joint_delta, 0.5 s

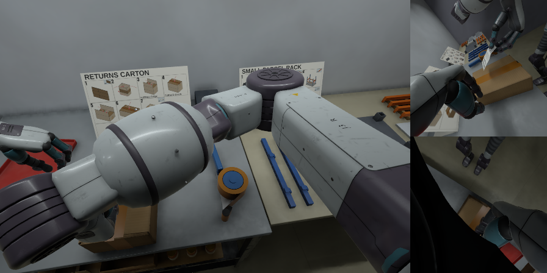R joints 95 3 -94 128 51 -101 -56, 427 187 294, 87 6 -48, -49 15 -86, 0, tips 22 48 153, 30 63 155, 6 66 154. L joints 75 81 -65 111 116 -61 -62, 545 373 271, 1 -3 -100, -17 99 -3, 14, tips 21 -41 153, 30 -76 154, 6 -76 155. Torso joints 507. Base. Head -8 49. Camera 175 -10 754, 66 -9 -75, -13 -99 0

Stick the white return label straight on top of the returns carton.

R473458475387461568465500t502517494i499490496m500497498 L500500500501500501501500t500500500i500500501m500501500 B500500500
